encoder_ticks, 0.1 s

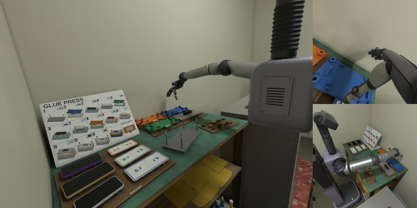R joints 105 22 49 41 -64 -38 31, 738 -188 133, 9 17 -98, 98 -20 6, 81, tips 12 -23 96, 18 103 95, 3 105 95, -11 106 92. Torso joints 696. Base. Camera -47 599 366, 76 -61 -24, -64 -76 -10
3240,2296,2607,2518,1321,1615,2402,81,12,-23,96,18,103,95,3,105,95,-11,106,92,696,0,0,2048

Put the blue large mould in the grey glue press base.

3235,2294,2613,2513,1318,1614,2400,81,12,-27,93,18,105,94,3,106,95,-11,107,91,694,0,0,2048
